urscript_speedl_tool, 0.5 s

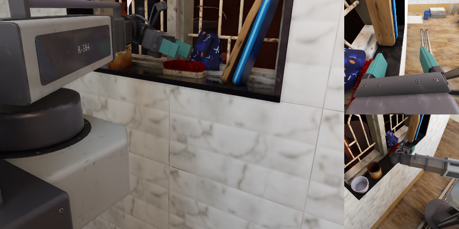R 24 117 892, 84 30 -44, -42 -13 -90, 80. Base. Camera 1425, 0 33 94, 100 -1 0

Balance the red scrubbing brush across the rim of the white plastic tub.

speedl(in_tool([0.024, -0.096, -0.035, -0.05, 0.12, 0.20]), a=5)
rq_move(38)
set_base([0.000, 0.000, 0.000])
